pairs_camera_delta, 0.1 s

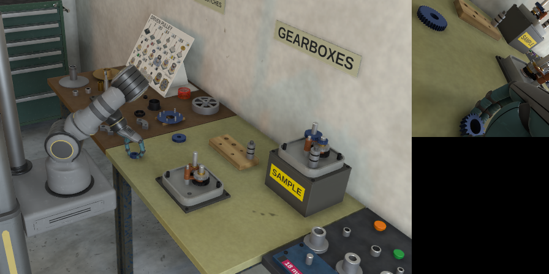R -262 62 1698, -6 86 51, 95 21 -24, 24, tips 13 20 104, 20 56 106, 5 56 105. Base. Camera 947, 6 -86 -51

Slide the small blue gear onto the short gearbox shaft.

position x=+1 y=-14 z=-8 rotation rx=-0.1 ry=-0.1 rz=+0.2 grip=-15 thumb thumb_x=+0 thumb_y=+7 thumb_z=-1 index index_x=-1 index_y=-4 index_z=-1 middle middle_x=+0 middle_y=-2 middle_z=-1 | base forward=+0 left=+0 turn_left=+0.0
